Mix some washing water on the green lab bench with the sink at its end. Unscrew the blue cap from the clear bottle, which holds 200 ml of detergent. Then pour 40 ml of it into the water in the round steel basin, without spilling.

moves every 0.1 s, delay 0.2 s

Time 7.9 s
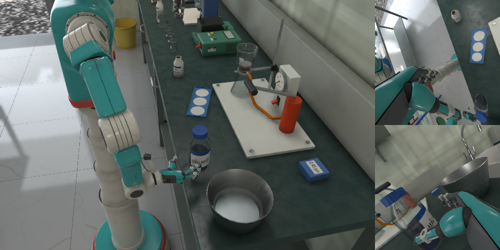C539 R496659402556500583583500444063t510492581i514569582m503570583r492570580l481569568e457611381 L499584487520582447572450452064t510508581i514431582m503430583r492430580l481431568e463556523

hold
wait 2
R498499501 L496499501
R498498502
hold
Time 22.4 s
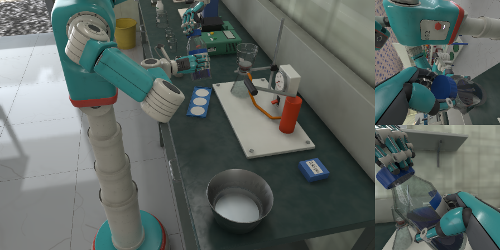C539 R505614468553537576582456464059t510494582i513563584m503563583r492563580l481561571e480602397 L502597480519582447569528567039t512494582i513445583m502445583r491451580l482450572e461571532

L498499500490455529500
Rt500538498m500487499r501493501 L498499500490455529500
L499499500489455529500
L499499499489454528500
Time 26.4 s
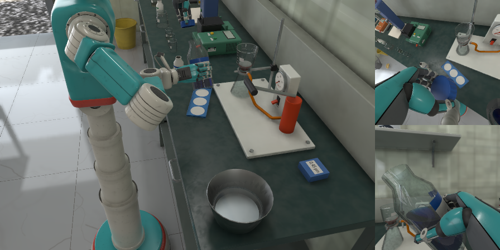C539 R506614449553537576582456464059t510494582i513563584m502563583r491562581l481561571e468594378 L497597492516588456483458411039t510494582i514445583m502445583r491450580l482450572e452546527

R502502445495512501500 L493539511508498503500e517526505
R502504446494514501500l501499501 L493540512508498503500e517530505
R502506447493514501500 L493539511508498503500e516532503
R503509447493514500500 L494539510508498504500e514533502
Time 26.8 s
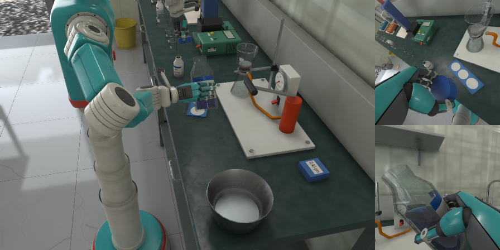C539 R508615428561541568578455457059t509494582i513563584m502563583r491562581l480561571e456586369 L495611496513593466487467406039t510494582i514445583m502445583r491450580l482450572e457552528

R502512447494514500500 L494539510508498504500e512535501
R502515448494514501500 L494539510508499503500e509536501
R502518449494514501500 L494539511508499503500e508535500
R502521451494514501500t499538499l500497501 L494539511508498503500e505537497
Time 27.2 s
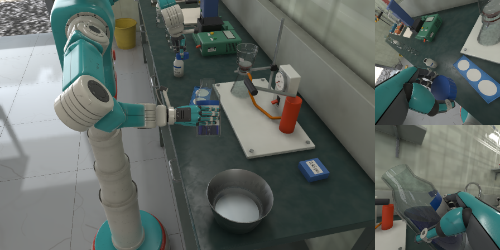C539 R509620404573547550569451446059t509494582i513563584m502563583r491562581l481561571e446580366 L493628501509597477491478403039t510494582i514445583m502445583r491450580l482450572e463566529

R502523452493514501500 L494539510508498503500e503537496
R502525452493514501500 L494540509507498503500e501537494
R503525453494514500500l500499500 L494539509507498503500e500536491
R503525453494515500500 L494539508507498503500e499534489
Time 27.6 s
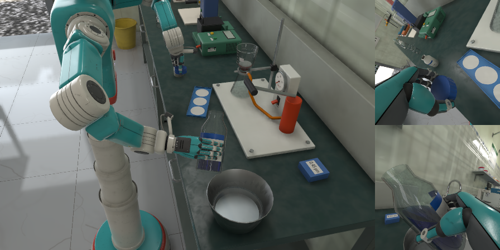C539 R510629382580552530558447438059t509494582i513563584m502563583r491562581l481560572e446580366 L491645505505599489494489401039t510494582i514445583m502445583r491450580l482450572e465582528

R502526453494515501500 L495537507506499503500e498532487
R502526453493514501500 L496532505e496527489
R502523456493513501500 L497526504501500500500
R501515469490509504500 L498521503
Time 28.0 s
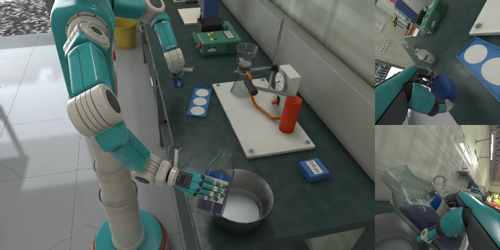C539 R512642358583555506543442431059t509494582i513563584m502563583r491562581l481561571e454589369 L489664509500600500496500400039t510494582i514445583m502445583r491450580l482450572e463599524

R499506485486505507500 L498516502
R498499495484502508500 L498512502
R498496499484501509500 L499510501
R499495501486501508500 L499509501
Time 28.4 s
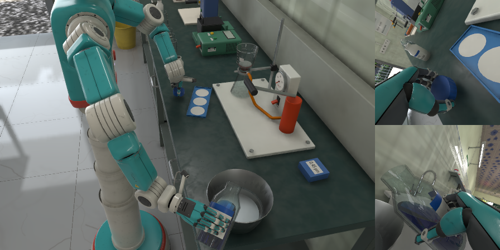C539 R512647346580559489540435436059t509494582i513563584m502563583r491562581l481561571e456593371 L489672509500600500496500400039t510494582i514445583m502445583r491450580l482450572e462603521

R499495502489500507500 L499507500
R499496502492500505500t501538499i501484501 L499506500
R499497501495500502500t503543496i500481500m501488498r501496500l501500500 L499504501
hold
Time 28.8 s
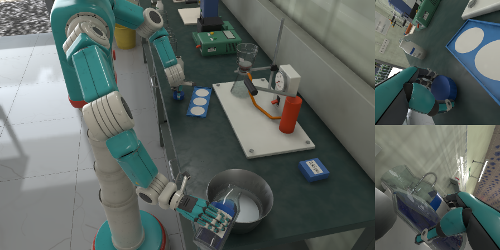C539 R512646346572565476547428449059t509494582i513563584m502563583r491562581l481561571e456591370 L489676509500600500496500400039t510494582i514445583m502445583r491450580l482450572e462605519

L498500501
hold
hold
hold
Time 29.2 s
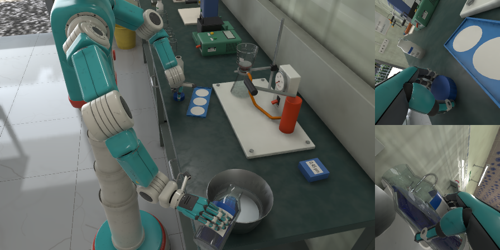C539 R512646346571565473549427452058t510495582i514564584m503563583r492563580l482562571e456591370 L489677509500600500496500400039t510494582i514445583m502445583r491450580l482450572e462606519

hold
hold
hold
hold
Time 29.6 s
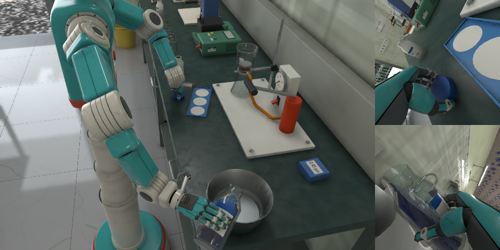C539 R512646346571565473549427452058t510495582i514564584m503564583r492563580l482562571e456591370 L489677509500600500496500400039t510494582i514445583m502445583r491450580l482450572e462606519

hold
hold
hold
hold
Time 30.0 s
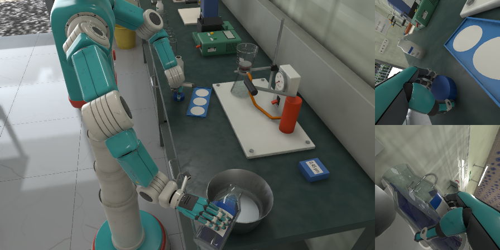C539 R512646346571565473549427452058t510495582i514564584m503564583r492563580l482562571e456591370 L489677509500600500496500400039t510494582i514445583m502445583r491450580l482450572e462606519

hold
R498497502498500502500 Lt500485498i500509499m500505499r501501500
R498496502495500503500 Lt500499500i500501500m500501500r500501500
R499496502494500503500 Lt500502500i500498500m500498500r500498500l500498500
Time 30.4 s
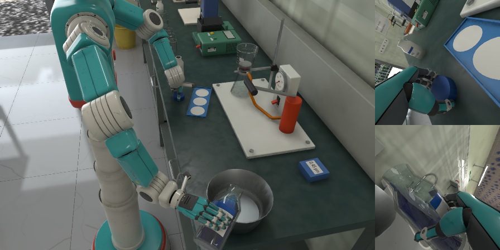C539 R512646346571565473549427452058t510495582i514564584m503564583r492563580l482562571e456591370 L489677509500600500496500400039t510494582i514445583m502445583r491450580l482450572e462606519

R499496501495500503500 Lt500504500i500496500m500496500r500496500l500496500
R499496501496500503500 L499500501t500509499i500490500m500489500r500487500l500487498
R499497502496500502500 L499498501t500507500m500491500r500487500
R499497502496500501500 L498489501t500504500i500496500m500496500r500491500
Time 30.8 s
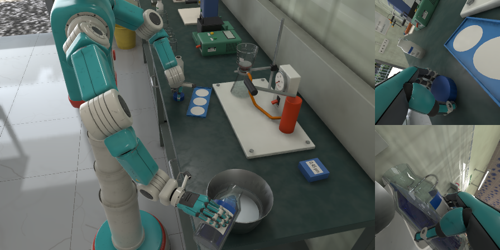C539 R512645346568567469552426457058t511495582i514564584m503564583r492563580l482561571e455590369 L489677510500600500496500400045t510498582i514443583m502443583r491448580l482448572e462606519

R499497502497500501500 L497478501500500499500t500499500l500497499
R498497501498500501500 L495470500502500494500
R498498501499500501500 L491466499503500488500e493489518
L486466497504500484500
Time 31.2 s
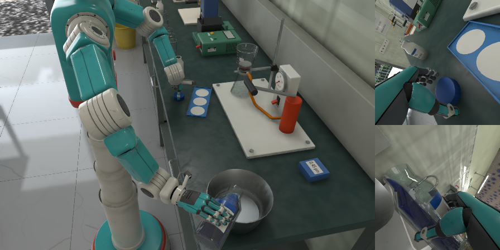C539 R512644346566567465554426461058t511495582i514564584m503564583r492563580l482562571e455589369 L489673510501600500496500400058t510504582i514436583m502436583r491436580l482436570e462603521

L483470496504500483500e488499514
L484477496504500486500e485507510
L487484498503499490500e485511506
L492491499e491508503
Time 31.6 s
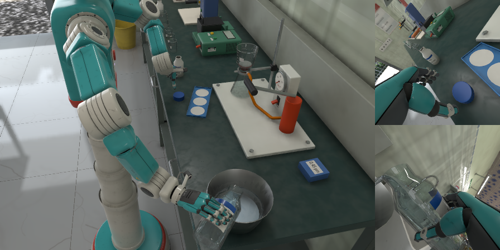C539 R512644346565567465555426461058t511495582i514564584m503564583r492563580l482562571e454589369 L484659509521598505497506400056t510502582i514436583m502436583r491436580l481436570e458600529

L496497500500500498500
hold
hold
L499500501
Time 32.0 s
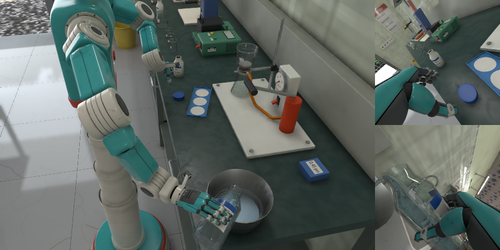C539 R512644346565567465555426461058t511495582i514564584m503564583r492563580l482562571e455589369 L481654508530595507498508400056t510502582i514436583m502436583r491436580l481436570e453603531

hold
hold
hold
hold
